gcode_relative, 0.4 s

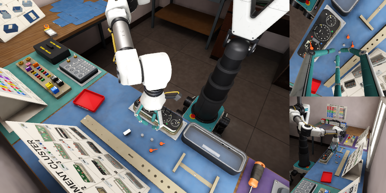R 540 -119 97, 1 0 -100, 98 18 1, 21, tips 0 -17 200, 15 9 200, -15 8 200. Base. Camera 811 62 684, -49 -38 -79, -62 78 0

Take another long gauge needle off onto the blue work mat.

G91 G1 X-64.6 Y-53.1 Z-9.2 A-0.2 B-0.3 C3.7 S20.7
